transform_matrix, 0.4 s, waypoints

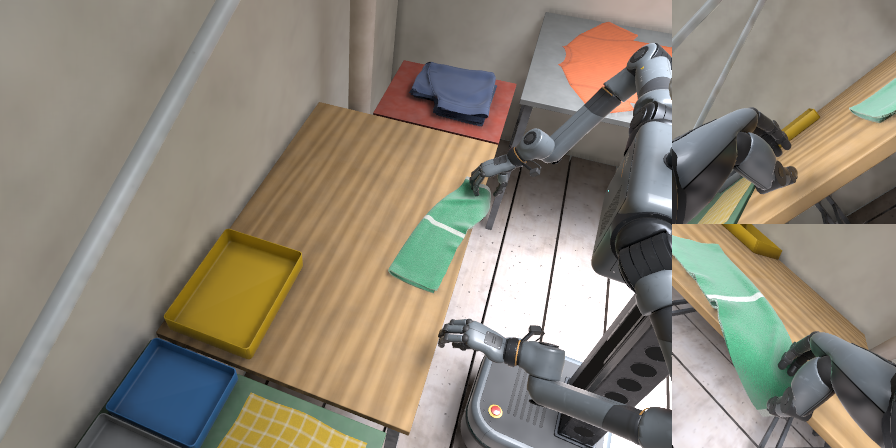R 413 -300 24, 0 7 -100, 95 30 3, 44, tips 17 16 124, 26 77 125, 6 77 125, -15 77 121. L 351 296 82, 65 3 -76, -76 -3 -65, 25, tips 17 -26 123, 25 -68 124, 6 -68 124, -14 -67 121. Base. Camera 326 991 1234, 29 -59 -75, -90 -43 0
right matrix: -0.300 0.954 0.003 0.413 0.952 0.299 0.073 -0.300 0.069 0.025 -0.997 0.024; gripper: 0.044; thumb: 0.017 0.016 0.124; index: 0.026 0.077 0.125; middle: 0.006 0.077 0.125; ring: -0.015 0.077 0.121
left matrix: 0.040 -0.763 0.645 0.351 -0.999 -0.025 0.032 0.296 -0.008 -0.646 -0.763 0.082; gripper: 0.025; thumb: 0.017 -0.026 0.123; index: 0.025 -0.068 0.124; middle: 0.006 -0.068 0.124; ring: -0.014 -0.067 0.121
base: 0.000 0.000 0.000

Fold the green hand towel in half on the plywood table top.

right matrix: -0.300 0.954 0.001 0.413 0.952 0.299 0.073 -0.300 0.069 0.023 -0.997 0.027; gripper: 0.043; thumb: 0.017 0.016 0.123; middle: 0.006 0.076 0.125
left index: 0.026 -0.068 0.124
